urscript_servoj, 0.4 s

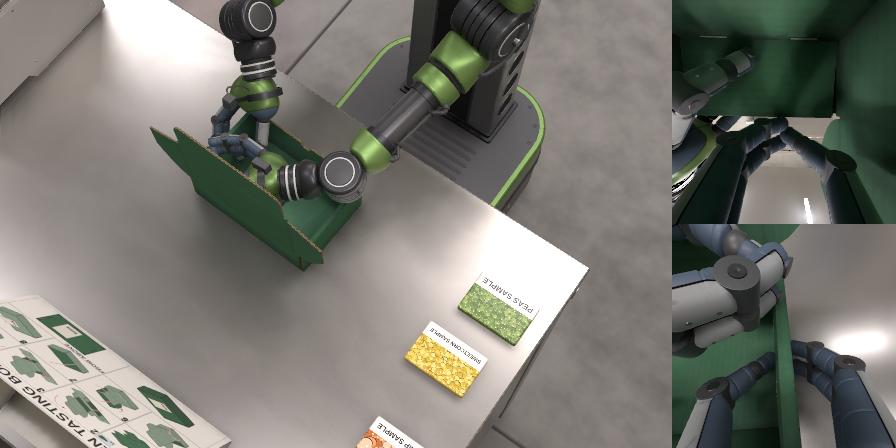R joints -9 -6 95 43 -50 70, 566 -104 30, 65 -3 -76, -5 -100 0, 11, tips 0 -15 144, 12 13 145, -12 13 145. L joints -12 18 57 94 -39 155, 606 -98 99, -4 -96 -26, 100 -6 7, 0, tips 0 5 144, 12 -4 146, -12 -3 146. Torso joints 780. Base. Camera 1179 577 1752, -32 -24 -92, -58 81 -1
servoj([-0.1599, -0.1085, 1.6554, 0.7497, -0.8775, 1.2191]) # right
rq_move(233) # right
set_thumb([0.000, -0.015, 0.144]) # right
set_index([0.012, 0.013, 0.145]) # right
set_middle([-0.012, 0.013, 0.145]) # right
servoj([-0.2099, 0.3155, 0.9983, 1.6366, -0.6887, 2.7023]) # left
rq_move(255) # left
set_thumb([0.000, 0.005, 0.144]) # left
set_index([0.012, -0.004, 0.146]) # left
set_middle([-0.012, -0.003, 0.146]) # left
set_torso([0.780])
set_base([0.000, 0.000, 0.0000])

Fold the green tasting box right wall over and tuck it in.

servoj([-0.1277, -0.1160, 1.6518, 0.8477, -0.8846, 1.1658]) # right
rq_move(255) # right
set_thumb([0.000, 0.004, 0.135]) # right
set_index([0.012, -0.005, 0.137]) # right
set_middle([-0.012, -0.004, 0.138]) # right
servoj([-0.2219, 0.3009, 1.0313, 1.6195, -0.6676, 2.7310]) # left
set_thumb([0.000, 0.004, 0.144]) # left
set_index([0.012, -0.002, 0.146]) # left
set_middle([-0.012, -0.002, 0.146]) # left
set_base([0.000, 0.000, -0.0001])
